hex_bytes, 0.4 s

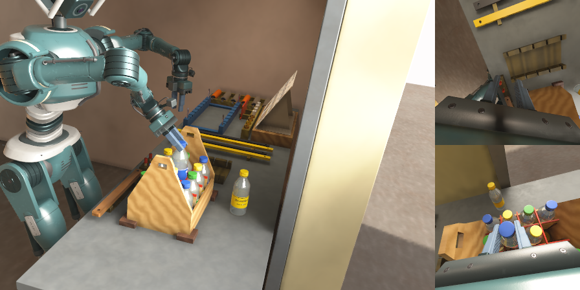R -56 546 1224, 71 68 -18, -25 0 -97, 29. L -105 533 1580, 0 100 0, 72 0 -70, 32. Base. Camera 1539, 5 40 92, 99 -12 0

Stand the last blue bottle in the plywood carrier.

5F57FB9E5800800800CE9800800800800800800B57800800800
